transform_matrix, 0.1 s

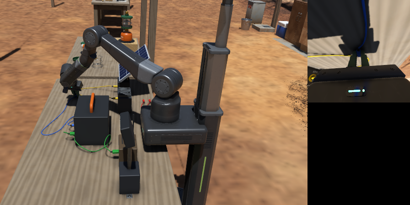R 554 -509 16, -12 -45 -88, 97 -26 0, 11. Base. Camera 305 1272 864, -13 -88 -45, -99 11 6
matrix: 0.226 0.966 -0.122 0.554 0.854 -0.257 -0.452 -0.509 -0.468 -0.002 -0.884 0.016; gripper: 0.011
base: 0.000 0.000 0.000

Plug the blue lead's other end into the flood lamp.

matrix: 0.227 0.966 -0.121 0.555 0.854 -0.257 -0.452 -0.504 -0.468 -0.001 -0.884 0.018; gripper: 0.000
